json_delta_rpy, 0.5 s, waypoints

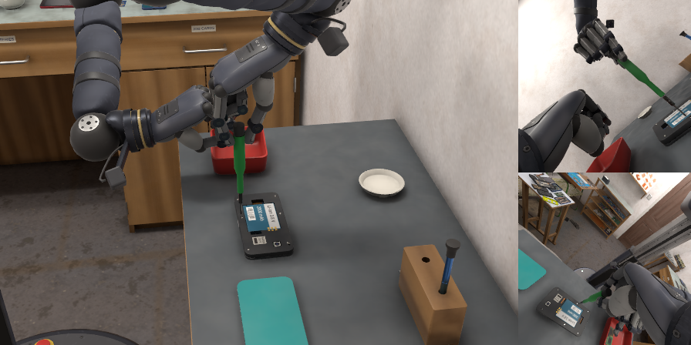R 428 -90 1026, -4 3 -100, -95 -30 3, 1, tips 15 37 124, 16 61 125, 7 45 63, -10 43 56, -22 42 51. L 419 22 961, 83 26 -49, -51 2 -86, 0, tips 21 -44 81, 17 -48 124, 6 -44 74, -10 -40 66, -23 -38 60. Base. Camera 509 -868 1489, -6 83 -56, 100 7 -1

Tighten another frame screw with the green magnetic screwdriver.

{"right": {"position": {"x": 0.4, "y": -1.2, "z": -2.4}, "rotation": {"roll": -0.3, "pitch": -0.6, "yaw": 0.9}, "grip": 0.00, "thumb": {"thumb_x": 2.4, "thumb_y": 18.9, "thumb_z": -6.9}, "index": {"index_x": 2.8, "index_y": -17.5, "index_z": -6.3}, "middle": {"middle_x": 0.0, "middle_y": 0.1, "middle_z": 0.0}, "ring": {"ring_x": -0.2, "ring_y": -0.6, "ring_z": -0.4}, "little": {"little_x": 0.6, "little_y": -0.7, "little_z": 0.6}}, "left": {"position": {"x": -0.1, "y": -0.6, "z": 0.1}, "rotation": {"roll": 0.1, "pitch": 0.0, "yaw": 0.0}, "thumb": {"thumb_x": -0.1, "thumb_y": 0.1, "thumb_z": -0.1}, "index": {"index_x": -0.4, "index_y": 0.2, "index_z": 0.6}, "middle": {"middle_x": -0.1, "middle_y": -0.2, "middle_z": 0.7}, "ring": {"ring_x": 0.3, "ring_y": 0.1, "ring_z": -0.3}, "little": {"little_x": 0.0, "little_y": 0.0, "little_z": -0.1}}, "base": {"forward": 0.2, "left": -0.1, "turn_left": 0.0}}
